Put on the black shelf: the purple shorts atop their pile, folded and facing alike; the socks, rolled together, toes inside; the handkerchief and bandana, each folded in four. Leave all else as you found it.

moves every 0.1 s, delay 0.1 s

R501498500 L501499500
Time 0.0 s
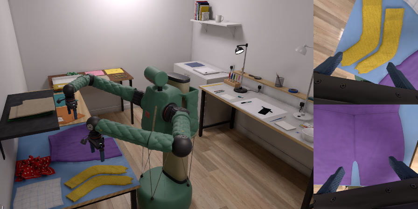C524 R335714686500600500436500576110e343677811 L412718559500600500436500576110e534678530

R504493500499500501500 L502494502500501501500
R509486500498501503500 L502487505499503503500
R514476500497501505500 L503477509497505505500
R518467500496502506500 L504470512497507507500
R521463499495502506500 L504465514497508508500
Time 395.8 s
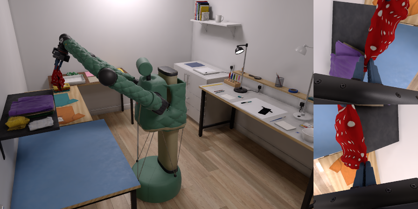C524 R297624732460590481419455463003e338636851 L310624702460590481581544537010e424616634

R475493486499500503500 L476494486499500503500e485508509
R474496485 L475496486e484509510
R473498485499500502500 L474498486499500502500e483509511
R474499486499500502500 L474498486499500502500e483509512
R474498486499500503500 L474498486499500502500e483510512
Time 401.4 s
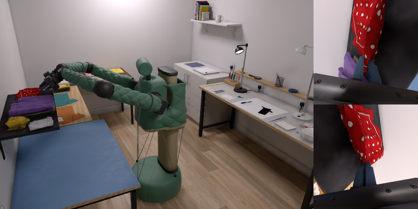C524 R268665717424556466449417477003e331660858 L282665687424555466550583523010e419632623

R522507509496499509500 L522508509496500509500
R518503507497500508500 L518504507497499507500
R514501505498500506500 L513501505498499505500
L507499502
R503499500 Le496502502
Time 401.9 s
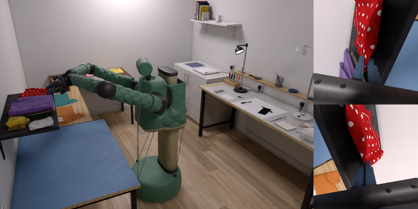C524 R277669722417541462463409482003e332666867 L291669692417542462538591517010e422632620

hold
hold
hold
L502498499500500501500
R501498499
hold
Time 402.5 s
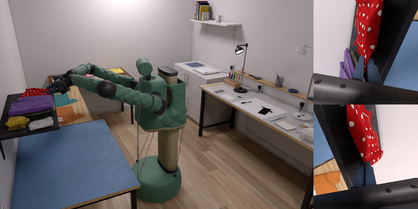C524 R278669722417541462463409482003e333666867 L292669692417541462537591517010e422632620

hold
R501499500
hold
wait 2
R501497499500500500506 L501498500500500500506
R501496499500500500516 L501497499500500500510
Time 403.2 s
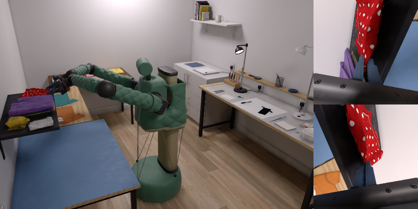C524 R278670722417541462463409482003e333666867 L292669692417541462537591517010e423632620

R501495499 L501496499500500500507
R501495499500500501515 L501495499500500500505
R501496499
R501496499 L501496500
hold
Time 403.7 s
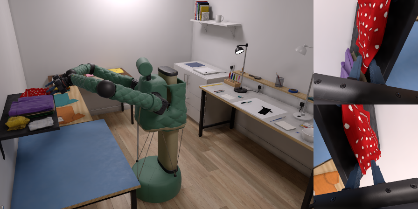C524 R277668722417541462464409482026e332666867 L291668692417541462537591517025e423632620

R503498500 L503498500
R508498503499500501500 L508498502499500501500
R515498506e502501505 L515497505499500502500
R524496510500500500500e504498507 L524496510500500500500
R529494511502500497500e504496506 L529494512502500497500
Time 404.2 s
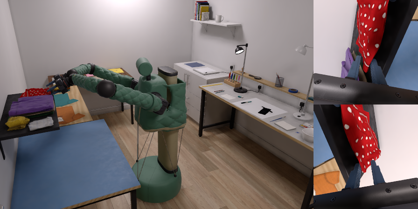C524 R280668723417539461464408483026e333665868 L294668693417539461536592516025e423631620

R526491510503500493500e503493502 L526491510503500493500
R519488507504500490500 L518489507504500490500
R510488503505500489500 L509487503505500489500
R503487500505501489500 L503486500505500489500
R499484498505501489500 L500485499505500489500e497498505
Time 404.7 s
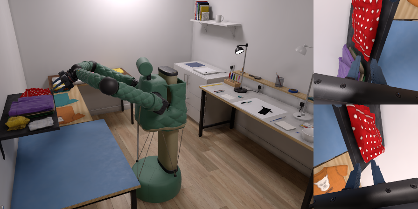C524 R291664728422552464453415478026e336660871 L304663698422552464547585521025e427627620

R500482498505500489500 L500483499505500489500e496497507
R500481499505500490500 L500482499505500490500
R499481499505500490500 L499481499505500490500
R499482497505500489500 L498482498505500489500
R498482497505500489500 L497483497505500489500
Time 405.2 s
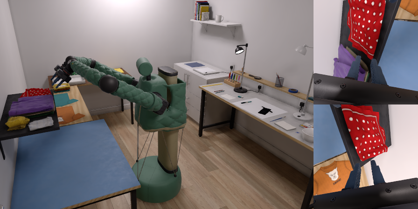C524 R289655727435570470437428471026e335653864 L303655697435570470563572529025e427624623

R497482497505500489500e497488479 L497482497505500490500
R496483498505500490500 L497483497505500490500
R495483496505500490500 L495483496505500490500
R492483495505500489500 L491484495505500489500
R488485493505500489500 L487485493505500489500e480503519
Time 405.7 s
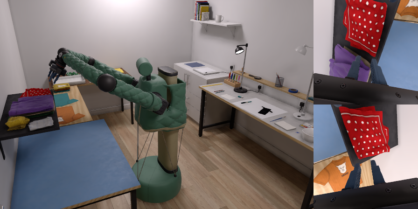C524 R287646726451584478424446465026e335646854 L301646696451584478576554535025e422624627

R483485491505500490500 L483484491505500489500
R480485490505500490500 L481484490504500490500
R479484489505500490500 L479485489504500490500
R477484488504500490500e497491454 L477485488504500491500
R477486488504501491500 L477486488504500491500
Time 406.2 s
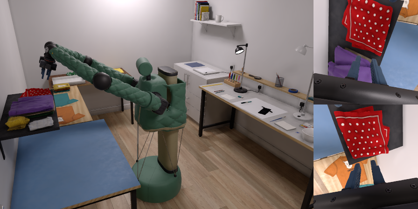C524 R276639721469594486415466460026e333640836 L290639691469594486586534539025e412624638

R482488491504501493500 L482488491503499493500
R488491493503500496500 L488492494502499495500
R495494496501500498500 L496494497501500498500
L501496499
hold
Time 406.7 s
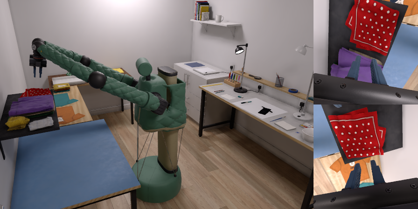C524 R267634717482598491411480459026e333636821 L281634687482598491589520541025e403626652

L502499499
hold
hold
L501499499
L500500499
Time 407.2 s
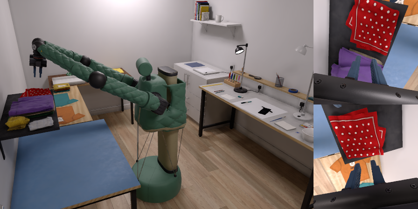C524 R267634717481598491411479459026e333636821 L281634687481598491589521541025e403626651

R502498499
hold
hold
hold
B502500500
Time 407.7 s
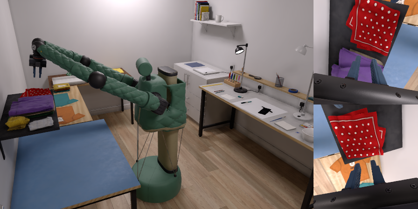C524 R267634717481598491411479459026e333636820 L280635687481598491589521541025e403626652

B506500500
B511500499
R500500499 B516500499
B520500499
B522500499
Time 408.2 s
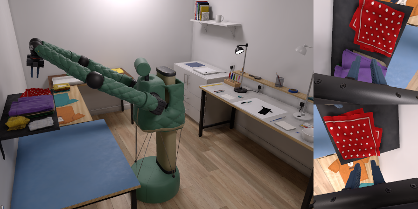C524 R262634715481598491411479460026e329636819 L275635685481598491589521541025e398627650

B522500499
B522499500
B521499500
B517500499
B512500499
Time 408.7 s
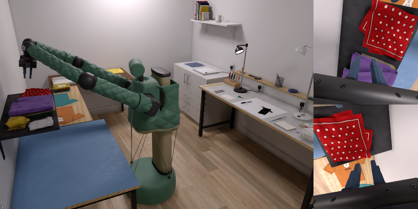C524 R251634711481598491411479460026e319636815 L264634681481598491589521540025e388626645

B508500500
hold
hold
hold
hold
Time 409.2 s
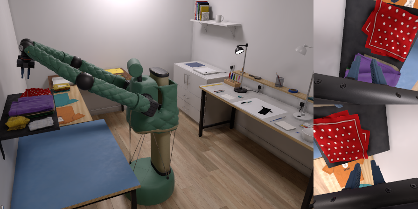C524 R249634710481598491411479460026e316636814 L262634680481598491589521540025e384626644

hold
hold
hold
hold
R503498499500503499500 L506497495
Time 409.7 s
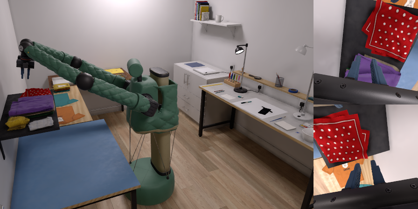C524 R248635710481598491411479460026e315636813 L262635680481598491589521540025e384626644

R503499498499506499504 L509497490500500500504
R504500495499509498500 L512496485
R504500494499511497507 L514494482500500500507
R505500494498512496500e501497486 L515493480
R505500494498512497500e504492489 L514494481500500500503
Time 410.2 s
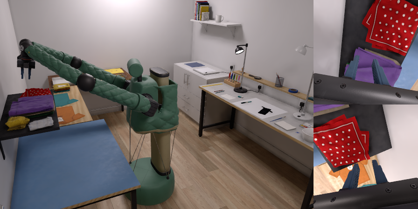C524 R249635708484598492405483474033e315636811 L267633673481598491589521540032e388626638

R505500495498513497500e502495487 L515494481
R505501494498512496505e499501485 L514494482500500500504
R504502494498513496500e497505484 L513495481
R504502494499513497503 L512495483500500500503
R504503493499512497500 L512495483e503503493
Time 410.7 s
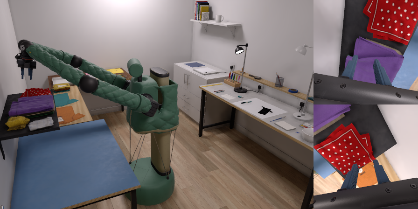C524 R251636705489599492401489498041e317633809 L273631663481598491589521540042e394626630

R505503493498512497503 L513495484500500500503e503502493
R505503493498512497500 L513495485
R505503493498513496503 L511495486501500500503
R505503492498513496500 L510495486
R504503492499512497500 L509496486
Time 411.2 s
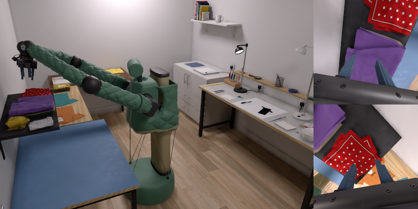C524 R253639702494599491402496521047e317634807 L279629655481598492589521541048e399625623

R505503492499512497500 L509496488
R505504492499513498500 L509496489
R504504493500513499500e499503486 L508496489
R504505493500513499500e499502485 L508497489
R504506492500513499500e499503485 L508497489
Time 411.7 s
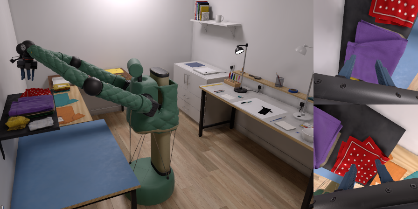C524 R254642697496600492410500544047e316634804 L282627649481598492589521540048e403626618

R504507492501513499500 L507497490
R504508492501513500500 L507496491e498502500
R504509491500513500500 L507497491
R504510492500513499500 L507496491
R504510492501513499500 L506497492
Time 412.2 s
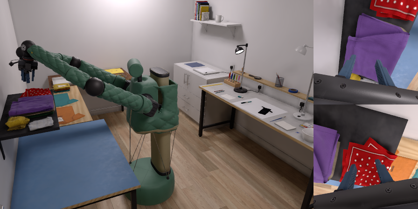C524 R255647693495600493424500565047e317634802 L286626643481598492589521541048e407626615

R504511491501513500500 L506497492
R504512490500513500500 L506498493
R504513491500513499500 L506497493
R504513491501512499500e499506483 L505497494
R504513490501513500500 L504497495
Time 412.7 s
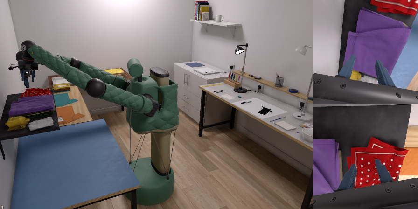C524 R257654688495600496442500581047e316636798 L288626639481598492589521541048e409626612

R504512490500513500500 L504498496
R503511493500510499500 L503498497
R503508495500507499500 L502499498
R502502498500504500500
hold
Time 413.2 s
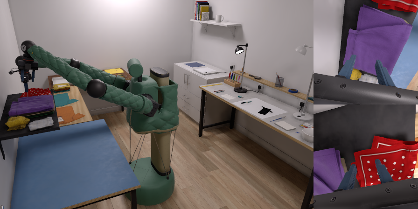C524 R258661683495600498458500591047e316637795 L289626637481598492589521541048e410627611

hold
hold
L501498501
R501499501
L501498502
R502498502
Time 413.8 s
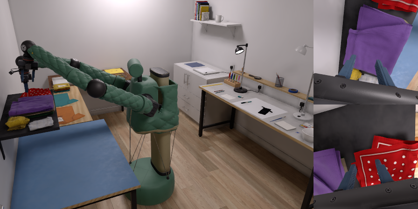C524 R258661683495600498458500591047e316637795 L289625637481598492589521541048e410627611

R502498502 L502497502
hold
hold
hold
R500503500
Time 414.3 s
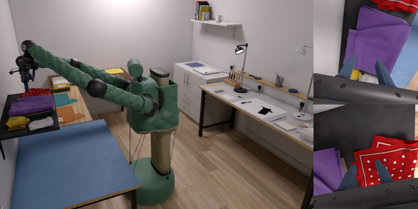C524 R258660683495600498458500591047e316637795 L289625637481598492589521541048e410626611

R498508500501500499500
R497513500501500497500
R497517499501500497500
R498520499501500498500e495514487
R499519500501500498500e496512490
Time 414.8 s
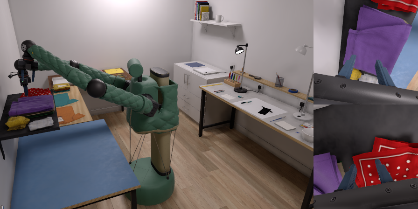C524 R256669682499600500458500591047e314641793 L289625637481598492589521541048e410626611

R501514501
R501510501
R501505501 L501499501
hold
hold
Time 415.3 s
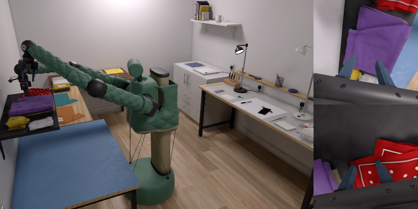C524 R256674682500600500458500591047e313643794 L289625637481598492589521541048e410626611

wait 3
R501499501
R501501501
R501502501
R501502501
R501502501
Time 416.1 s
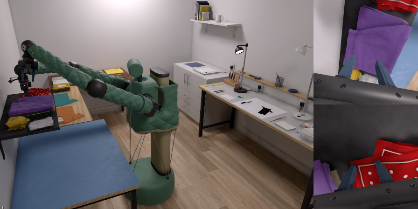C524 R256675682500600500458500591047e313644794 L289625637481598492589521541048e410626611

R501503501
hold
hold
R501502500499500500490
hold
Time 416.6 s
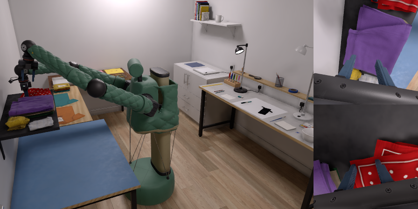C524 R256675682500600501458499591047e312644794 L289625637481598492589521541048e410626611

R501502501
R501502501499500500497
hold
hold
R501502500500500499490
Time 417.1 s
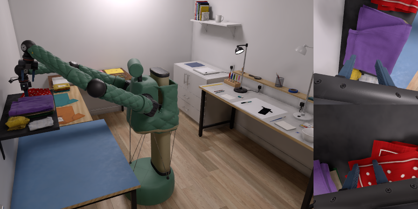C524 R256675683499600500458499591034e312644794 L289625637481598492589521541048e410626611

hold
R501502500499500500497
hold
R502502500499500500490
hold
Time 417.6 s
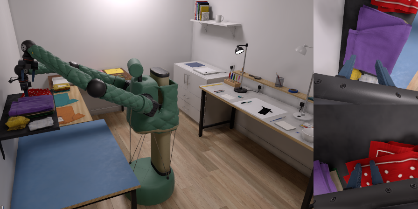C524 R256675683500600501458499591013e312644794 L289625637481598492589521541048e410626611

hold
R501501500
R501502500500500500494
R501502500500500500494
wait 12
R502502500499500500500
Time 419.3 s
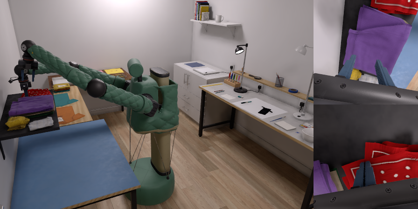C524 R256675682500600501458499591002e312644794 L289625637481598492589521541048e410626611

hold
hold
hold
hold
hold
hold
R501502501
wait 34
R501499500
R501496500500500500505
R502492500
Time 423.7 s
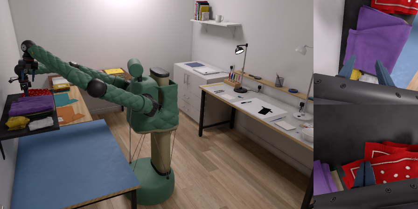C524 R256675682500600500458500591001e312644794 L289625637481598492589521541048e410626611

R503488499501500500521
R504488497502500501500
R505492494503500501522
R505495492503500501500
R504498491502500501507
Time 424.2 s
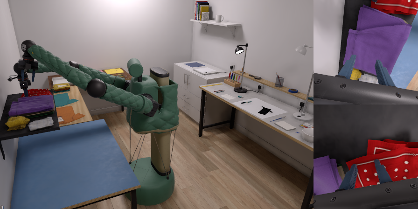C524 R257671680499600504458496591045e314642790 L289625637481598492589521541048e410626611

R503502494502500501500
R501506499
R500507502
R500505502
R501502501
